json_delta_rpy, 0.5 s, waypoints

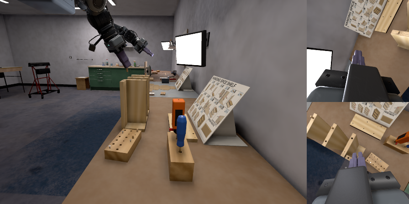R 412 -207 1198, 47 26 -85, 51 -86 2, 6. L 549 192 1254, 74 -34 -58, -64 -12 -76, 0. Base. Camera 480 -922 1227, 8 96 -28, 100 -8 2

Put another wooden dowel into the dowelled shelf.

{"right": {"position": {"x": 10.5, "y": 141.8, "z": -11.8}, "rotation": {"roll": -2.6, "pitch": 5.1, "yaw": 14.5}, "grip": 0.00}, "left": {"position": {"x": 0.1, "y": 0.4, "z": 0.2}}, "base": {"forward": -0.1, "left": 0.2, "turn_left": 0.0}}
